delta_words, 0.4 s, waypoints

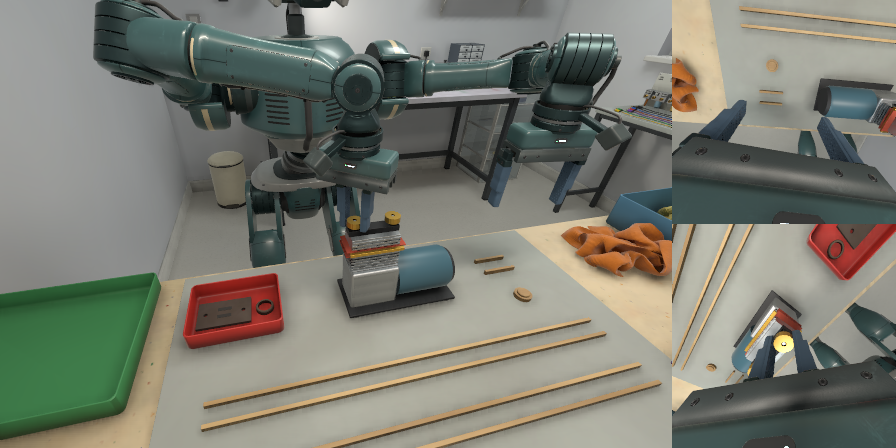R 32 289 435, 1 100 2, -90 0 43, 25. L 323 266 475, 0 100 0, -100 0 -9, 100. Base. Camera 1279, 0 56 83, 100 0 0

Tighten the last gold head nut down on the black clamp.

R right 1 up 1 tipaway 1 cw 47 close 11 L right 0 B500500500
